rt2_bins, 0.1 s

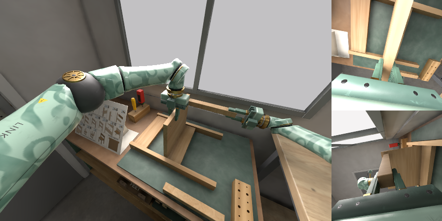R 629 -298 260, 41 91 1, 6 -2 -100, 32. L 561 -8 274, -1 1 -100, -41 -91 0, 20. Base. Head 3 36. Camera 157 5 609, 80 5 -59, 6 -100 0

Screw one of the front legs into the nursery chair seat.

0 128 128 128 146 168 130 205 128 128 128 128 128 128 255 128 128 128 128 128
